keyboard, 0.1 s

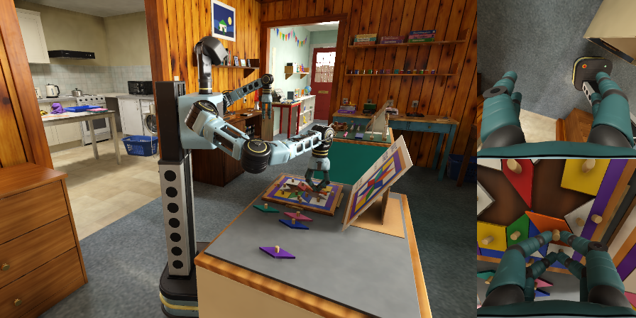R 319 435 956, 0 100 0, 97 0 -25, 7, tips 19 -12 130, 19 11 130, -19 7 128, -19 -5 129. L 177 244 1636, 0 100 0, -6 0 -100, 112, tips 19 66 131, 19 -66 131, -19 -66 131, -19 66 131. Base. Camera 504, 0 31 95, 100 0 0

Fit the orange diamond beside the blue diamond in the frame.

R> f3 x7
